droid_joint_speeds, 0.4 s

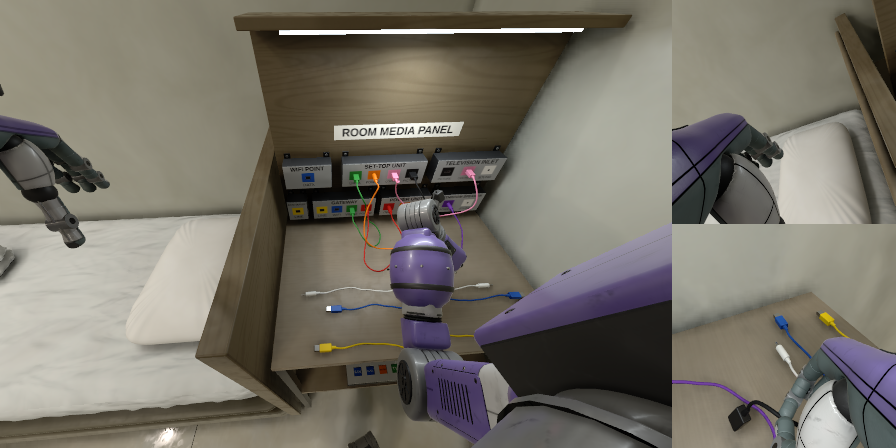R joints 29 -1 30 108 -44 -109 124, 330 -464 867, 34 -37 -86, -91 -36 -21, 0, tips 18 38 106, 19 51 108, 7 45 63, -10 43 55. L joints 98 45 -50 122 63 -107 61, 468 153 1186, 0 0 -100, -100 0 0, 96, tips 15 12 123, 21 -106 124, 4 -106 125, -13 -107 122. Torso joints 483. Base. Head -27 46. Camera 131 -36 1376, 62 -31 -72, -45 -89 0

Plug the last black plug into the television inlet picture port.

[-0.30, -0.02, -0.11, 0.00, 0.01, 0.09, 0.21, 1.00, 0.000, 0.000, 0.000, 0.000, 0.000, 0.000, 0.000, 0.000, 0.000, 0.000, 0.000, 0.000, -0.01, 0.00, 0.00, 0.00, 0.00, 0.00, 0.00, 0.00, 0.000, 0.000, 0.000, 0.000, 0.000, 0.000, 0.000, 0.000, 0.000, 0.000, 0.000, 0.000, 0.001, 0.000, 0.000, 0.000, 0.00, 0.00]
